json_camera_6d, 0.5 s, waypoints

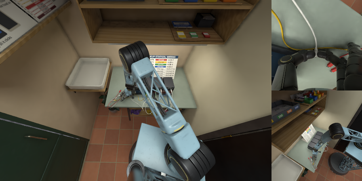R -75 63 1143, -9 46 88, -94 25 -23, 4, tips 0 -16 159, 30 105 172, 0 11 161, -30 97 176. Base. Camera 1000, 0 -55 -83
{"arm": {"position": [-0.075, 0.063, 1.143], "rotation": [0.330, 0.852, -0.407, -0.939, 0.255, -0.229], "gripper": 0.004, "thumb": [0.000, -0.016, 0.159], "index": [0.030, 0.105, 0.172], "middle": [0.000, 0.011, 0.161], "ring": [-0.030, 0.097, 0.176]}, "base": [0.000, 0.000, 0.000]}

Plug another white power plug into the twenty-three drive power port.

{"arm": {"position": [-0.076, 0.043, 1.113], "rotation": [0.334, 0.852, -0.402, -0.939, 0.266, -0.217], "gripper": 0.000, "thumb": [0.000, 0.004, 0.144], "index": [0.030, 0.102, 0.174], "middle": [0.000, -0.020, 0.137], "ring": [-0.030, 0.096, 0.176]}, "base": [0.000, 0.000, 0.000]}
